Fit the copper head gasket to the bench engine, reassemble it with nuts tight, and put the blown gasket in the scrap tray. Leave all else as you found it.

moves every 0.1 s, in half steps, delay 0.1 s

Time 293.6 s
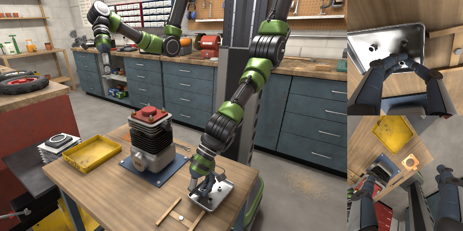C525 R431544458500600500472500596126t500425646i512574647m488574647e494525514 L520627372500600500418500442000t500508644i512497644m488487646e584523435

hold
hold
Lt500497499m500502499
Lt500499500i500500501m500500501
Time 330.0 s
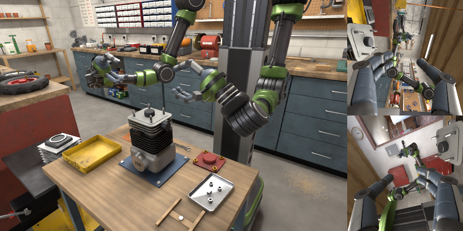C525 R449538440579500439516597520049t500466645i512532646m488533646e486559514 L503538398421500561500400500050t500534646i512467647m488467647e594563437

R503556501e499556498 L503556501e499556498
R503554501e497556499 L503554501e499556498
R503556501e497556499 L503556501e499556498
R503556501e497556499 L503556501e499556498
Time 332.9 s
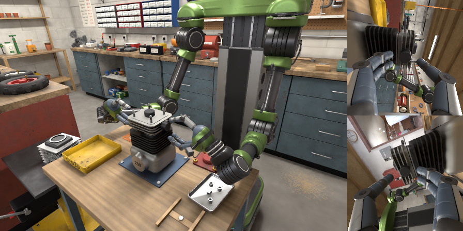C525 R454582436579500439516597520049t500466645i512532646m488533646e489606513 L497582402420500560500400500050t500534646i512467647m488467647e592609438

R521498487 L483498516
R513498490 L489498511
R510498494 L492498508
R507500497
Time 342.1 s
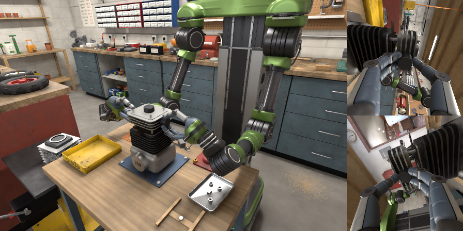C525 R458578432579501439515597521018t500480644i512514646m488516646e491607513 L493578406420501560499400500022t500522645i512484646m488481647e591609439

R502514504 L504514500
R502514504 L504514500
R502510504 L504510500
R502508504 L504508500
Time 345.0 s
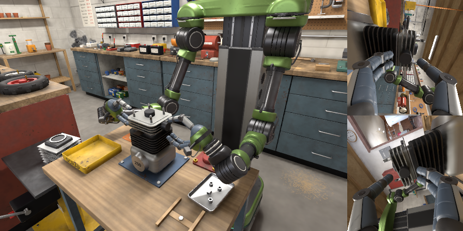C525 R453582436579500439515597520050t500466645i512532646m488533646e489606513 L498582402420500560500400500050t500534645i512467647m488467647e592609438

R470498526 L534498477
R483498516 L522500484
hold
hold
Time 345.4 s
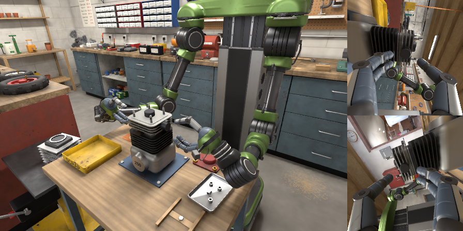C525 R449582440579500439515597520050t500466645i512532646m488533646e486605514 L503582398420500560500400500050t500534645i512467647m488467647e594609437

L503498501
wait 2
R501494502 L501494502
R501488502e499488498 L503488501e498488496
R501478502e499478498 L503478501e498478496
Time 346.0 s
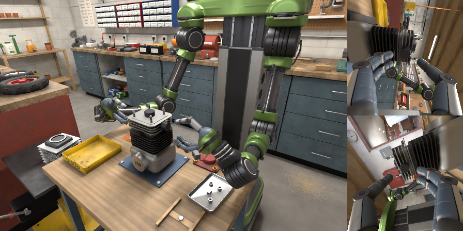C525 R448582440579500439515597520050t500466645i512532646m488533646e486605514 L503582398420500560500400500050t500534645i512467647m488467647e594609437

R503468501e500466500 L503468501e499466498
R503458501e500458500 L503458501e499458498
R503450501e499452498 L503450501e498450496
R503440501e499446498 L501440502e497446497
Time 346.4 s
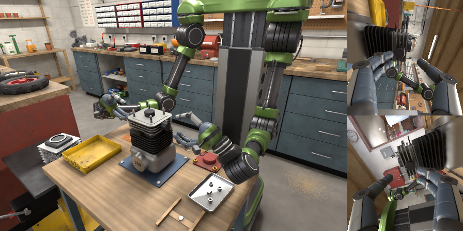C525 R448577440579500439515597520050t500466645i512532646m488533646e486600514 L503577398420500560500400500050t500534645i512467647m488467647e594604437

R503432501e497444499 L501432502e497444497
R503432501e497444499 L501432502e497444497
R503438501e497444499 L503438501e498444496
R503442501e499444498 L503444501e498444496
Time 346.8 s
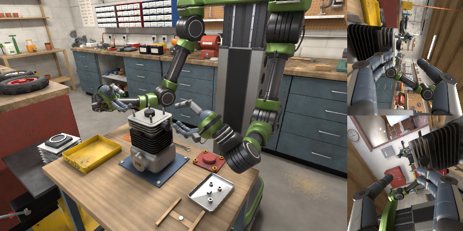C525 R448567440579500439515597520050t500466645i512532646m488533646e485592514 L503566398420500560500400500050t500534645i512467647m488467647e593596437

R503444501e499444498 L503446501e498444496
R503444501e499444498 L503444501e498444496
R503446501e499444498 L503446501e498444496
R503444501e497444499 L503444501e498444496
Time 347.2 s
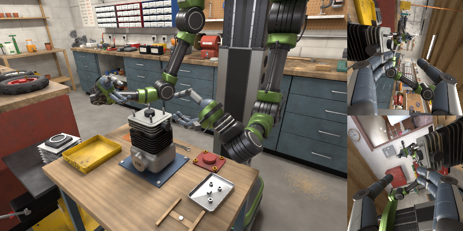C525 R448557440579500439515597520050t500466645i512532646m488533646e485583514 L503557398420500560500400500050t500534645i512467647m488467647e593587437

R501446502e497444499 L503446501e498444496
R501442502e497444499 L503442501e498444496
R501444502e497444499 L503444501e498444496
R503444501e499444498 L503444501e498444496
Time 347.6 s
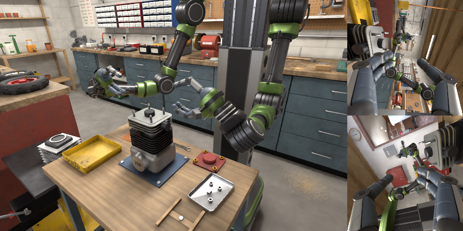C525 R448549440579500439515597520050t500466645i512532646m488533646e485574514 L503549398420500560500400500050t500534645i512467647m488467647e593578437

R503446501e499444498 L503446501e498444496
R503442501e499444498 L503444501e498444496
R503444501e499444498 L503444501e498444496
R503444501e499444498 L503444501e497444497
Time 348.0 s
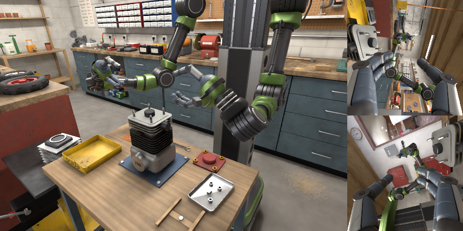C525 R448540440579500439515597520050t500466645i512532646m488533646e485565514 L503540398420500560500400500050t500534645i512467647m488467647e594569437

R503444501e499444498 L503442501e497444497
R503444501e499444498 L501444502e497444497
R503442501e499444498 L501442502e497444497
R503444501e499444498 L503446501e497444497
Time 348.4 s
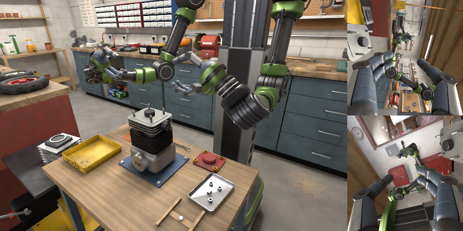C525 R448531440579500439515597520050t500466645i512532646m488533646e485556514 L503531398420500560500400500050t500534645i512467647m488467647e593560437

R503444501e499444498 L503444501e498444496
R503444501e499444498 L503444501e498444496
R503444501e499444498 L503444501e498444496
R503446501e499444498 L503446501e498444496
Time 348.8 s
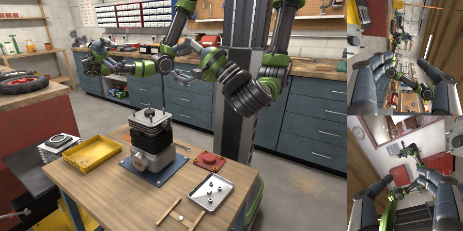C525 R448522440579500439515597520050t500466645i512532646m488533646e485547514 L503522398420500560500400500050t500534645i512467647m488467647e593551437

R503444501e497444499 L503446501e498444496
R503444501e497444499 L503446501e498444496
R503444501e497444499 L503444501e498444496
R503442501e497444499 L503442501e498444496
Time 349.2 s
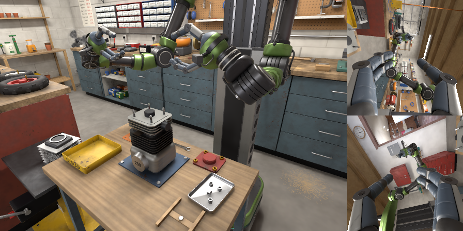C525 R448513440579500439515597520050t500466645i512532646m488533646e485538514 L503513398420500560500400500050t500534645i512467647m488467647e593542437

R503444501e497444499 L503444501e498444496
R503446501e499444498 L503448501e498444496
R503454501e499444498 L503454501e499444498
R503462501e499450498 L503462503e499450498
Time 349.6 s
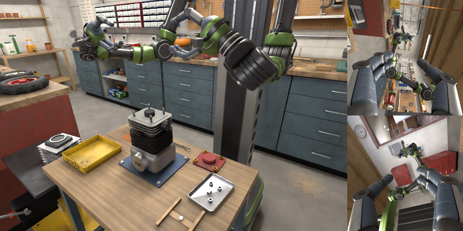C525 R448504440579500439515597520050t500466645i512532646m488533646e485529514 L503504398420500560500400500050t500534645i512467647m488467647e593533437

R503472501e499462498 L503470503e499462498
R503482501
L503490501
hold
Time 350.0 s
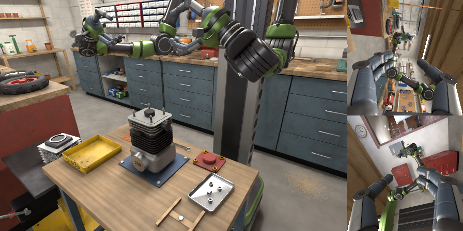C525 R448500440579500439515597520050t500466645i512532646m488533646e486523514 L503500398420500560500400500050t500534645i512467647m488467647e594526437

hold
R510508494510502504500 L491504510496502495500
R518522486522502512500 L480516519493506488500
R527552476541504524500 L460538534487508475500
R529578471554506536500 L447560544483510464500
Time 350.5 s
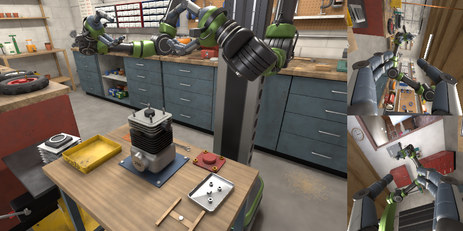C525 R450503439579507439512596527050t500466645i512532646m488533646e486523514 L501502400421504562496400502050t500534645i512467647m488467647e593526437

R523604473569510545500 L435582553477510455500
R513618484578516552500 L433594556473510451500
R494624502584522556500 L433602558467510447500
R476622521586528560500 L440606558464510446500
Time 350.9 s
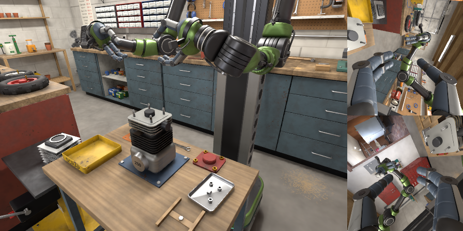C525 R453520434568548445492579560050t500466645i512532646m488533646e489524514 L490516408429530564473405515050t500534645i512467647m488467647e589525437

R457608542586534561500 L445612555461510443500
R441592561585540562500 L451616553456508441500
R429568580580544562500 L457622546447506435500
R425546590575546560500 L463624541439504432500
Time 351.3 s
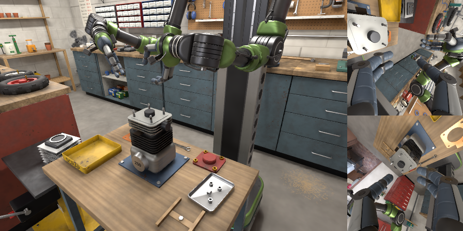C525 R445539441536588468487539591050t500466645i512532646m488533646e493526515 L481535417449564557446424536050t500534645i512467647m488467647e583524437

R431524590564544554500 L469622530429502430500
R444506580549538545500 L474612520420500429500
R464498554531524528500 L481588506422498437500
L488558496430496451500
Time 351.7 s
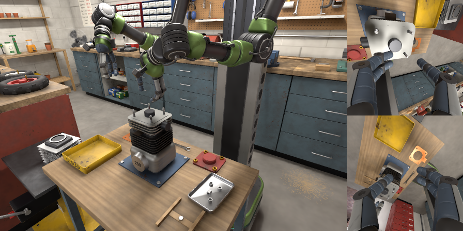C525 R433544455504600496503504600050t500466645i512532646m488533646e497527516 L476556421482595527425469558050t500534645i512467647m488467647e574521440

L495530493451496471500
hold
hold
hold
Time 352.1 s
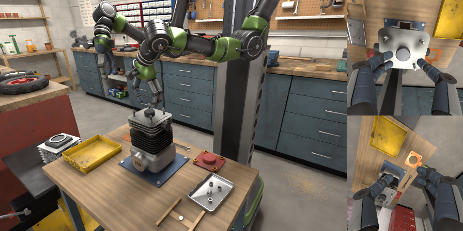C525 R431544458501600500506500600050t500466645i512532646m488533646e498527516 L475562420499600501421499561050t500534645i512467647m488467647e567519444

hold
hold
L503512501t500503500i500497500m500497500
L503526501499500498500
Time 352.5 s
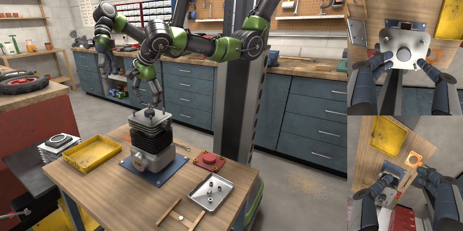C525 R431544458501600500506500600050t500466645i512532646m488533646e498527516 L475562419499600500421499561050t500534645i512467647m488467647e567519444

L505536502
L507536501
L504532500
L504528500
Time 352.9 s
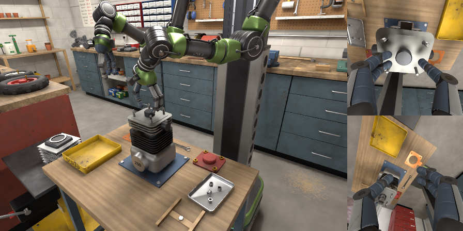C525 R431544458501600500506500600050t500466645i512532646m488533646e498527516 L475567419500600500421500561056t500537645i512464647m488464647e568519444

L503524501
L503520501
L503514501
hold
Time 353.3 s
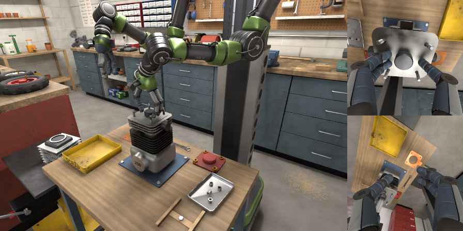C525 R431544458501600500506500600050t500466645i512532646m488533646e498527516 L475572419500600500421500561056t500537645i512464647m488464647e568519444

hold
hold
L504500500t500495500i500505500m500505500
hold
Lt500495500i500505500m500505500
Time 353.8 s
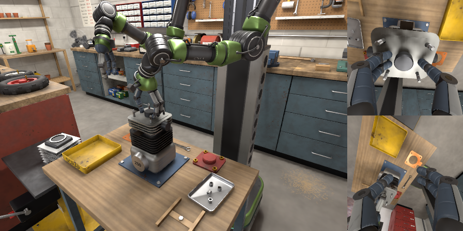C525 R431544458501600500506500600050t500466645i512532646m488533646e498527516 L475572419500600500421500561052t500535645i512466647m488466647e568519444

Lt500495500i500505500m500505500
Lt500495500i500505500m500505500
Lt500495500i500505500m500505500
Lt500495500i500505500m500505500
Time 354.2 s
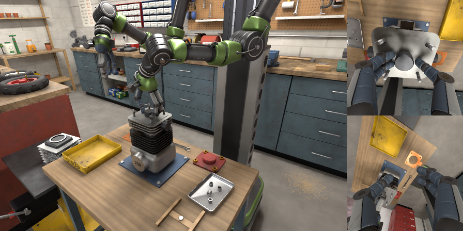C525 R431544458501600500506500600050t500466645i512532646m488533646e498527516 L475572419500600500421500561041t500529645i512472647m488470647e568520445

Lt500495500i500505500m500500499
Lt500495500i500505500m500499500
Lt500492497i500507498m500507498
Lt500484494i500513496m500514497
Lt500478490i500519493m500519494
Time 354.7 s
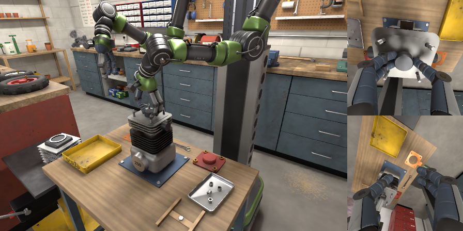C525 R431544458501600500506500600050t500466645i512532646m488533646e498527516 L475572419500600500421500561033t500524645i512475647m488473646e568520445

Lm500517495
Lt500478491i500519494m500517495
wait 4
L504498500
hold
hold
L504494500
L504492500
L504488500
L504486500
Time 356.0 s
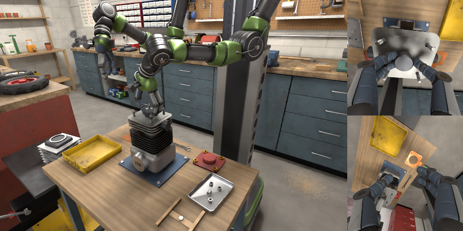C525 R431544458501600500506500600050t500466645i512532646m488533646e498527516 L475572419501600500421501561031t500523644i512476646m488475646e568520445

L504484500
L503480501
L503478501
L503474501
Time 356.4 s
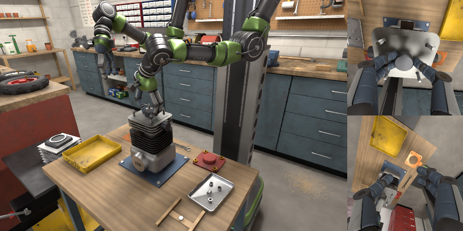C525 R431544457501600500506500600050t500466645i512532646m488533646e498527516 L475572419501600500420501561031t500524644i512476646m488475646e569520445

L503472501
L503468501
L503466501
L503466501
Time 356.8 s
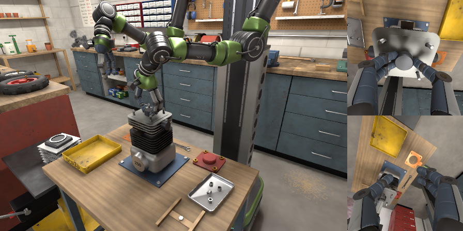C525 R431544457501600500506500600050t500466645i512532646m488533646e498527516 L476570419501600500420500561031t500524644i512476646m488475646e569520445

L503466501
L503468501
L503482501t500491497i500510497m500511497
Lt500495500i500507499m500508499
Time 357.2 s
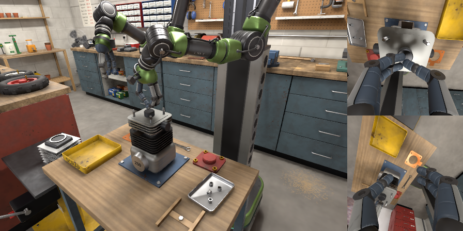C525 R432544458501600500506500600050t500466645i512532646m488533646e498527516 L476565420500600500421500561000t500503636i512493641m488490641e568519444

Lt500512509i500494505m500494505
Lt500510508i500495505m500494505
Lt500507506i500497504m500497504
Lt500500502i500501502m500501502
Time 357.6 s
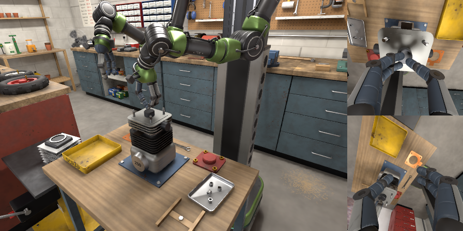C525 R431544457501600500506500600050t500466645i512532646m488533646e498527516 L475565419500600500421500561005t500511644i512490646m488488646e568519444

Lt500497501i500504501m500504501
Lt500496500i500505500m500505500
R504496498t500498500i500503500m500502500 L502496499t500504500i500496500m500498500
R509484481492492497500 L499474492507496506500t500514500i500486500m500488500
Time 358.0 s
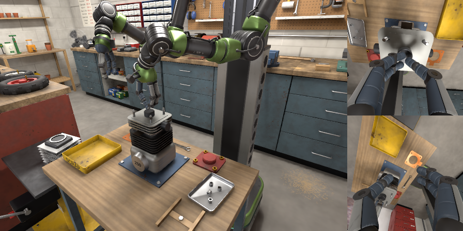C525 R431544458501600500506500600050t500466645i512532646m488533646e498527516 L475565419500600500421500561000t500508645i512493647m488491647e568519444

R518466460484482492500 L496446484514492514500t500522500i500478500m500481500
R530442437472470486500 L495408474522490521500t500522500i500477500m500479500
R541420422464460481500 L499382466529488527500t500515500m500484500
R548402419458454478500 L503364462530490531500
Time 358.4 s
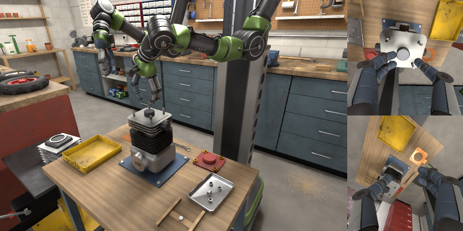C525 R434538451506599491496509599054t500464645i512535646m488534646e496526514 L474556417493599508419490557043t500531646i512471647m488472647e568519442

R554392421457450479500 L510358461531490533500
R556386433456448482500 L519358464527494532500
R559380443456446482500 L527358467527496532500
R562376457456444484500 L537360469522500532500
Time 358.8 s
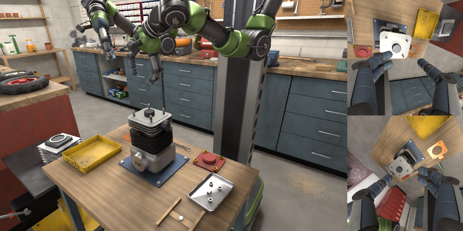C525 R443521438522593472472534590054t500464645i512535646m488535646e488522509 L475533411474594522420466549053t500536646i512465647m488466647e570518436

R562372467456442484500 L545360473521502530500
R559374480457442485500 L553362476519504529500
R554378490460444487500 L561366481517506530500
R546398500466452491500 L567374485512508530500
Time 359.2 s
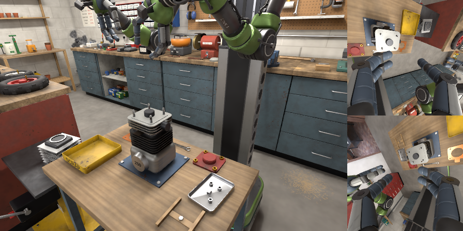C525 R453501432541582461450556566054t500464645i512535646m488535646e480517504 L481510407458585533428447545053t500536646i512465647m488466647e572517431

R537420506474462494500 L570384490511508526500
R524450505483476496500 L563404495507508521500
R514474503 L554428499504508516500
L535456501
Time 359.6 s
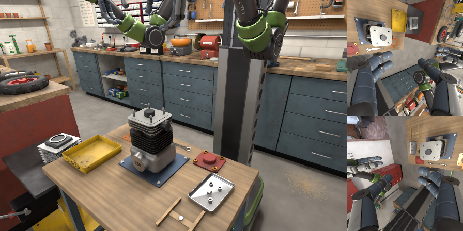C525 R458488433552575459441566546054t500464645i512535646m488535646e475513500 L492492405448576539438435545053t500536646i512465647m488466647e576516425

hold
hold
hold
hold
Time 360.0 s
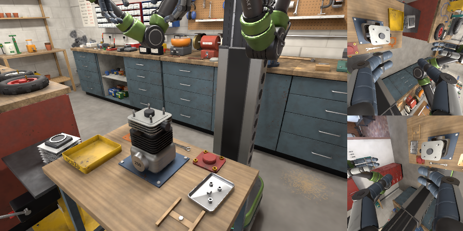C525 R458488432553574459441567545054t500464645i512535646m488535646e475513500 L495488405447575540441433545053t500536646i512465647m488466647e576516424

R503498503
hold
R503502503 L503502503
R503508501e499508498 L503508501e499508498
R503518501e498516496 L503518501e499518498
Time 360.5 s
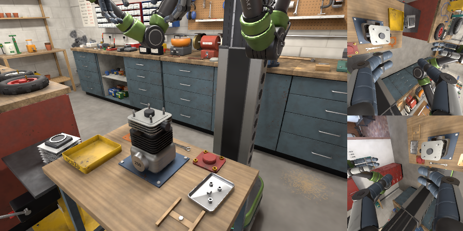C525 R458488433553574459441567545054t500464645i512535646m488535646e475513500 L495488405447575540441433545053t500536646i512465647m488466647e576516424

R503526501e497528497 L503526501e498528496
R503536501e497536497 L503536501e499538498
R503544501e497544497 L503544501e499546498
R503554501e499552498 L503554501e500552500
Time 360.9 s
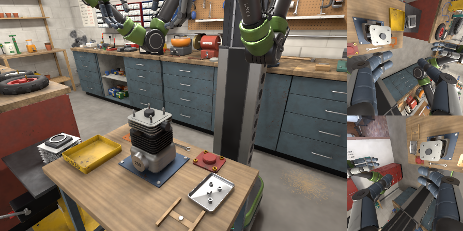C525 R458493433553574459441567545054t500464645i512535646m488535646e475517500 L494493405447575540441433545053t500536646i512465647m488466647e576520424

R503562501e502556499 L503562501e503558501
R503564501e503558501 L503564501e503558503
R503562501e503556501 L503562501e503558503
R503556501e500554500 L503556501e500554500
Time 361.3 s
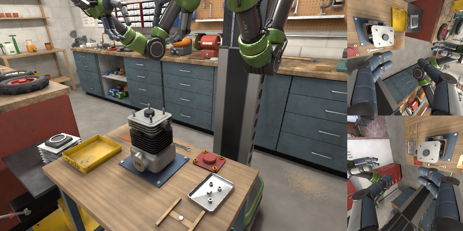C525 R458503433553574459441567545054t500464645i512535646m488535646e475526500 L494503405447575541441433545053t500536646i512465647m488466647e577529424

R503554501e499554498 L503554501e500554500
R503554501e499554498 L503554501e499554498
R503554501e499554498 L503554501e500554500
R503552501e499552498 L503552501e499554498
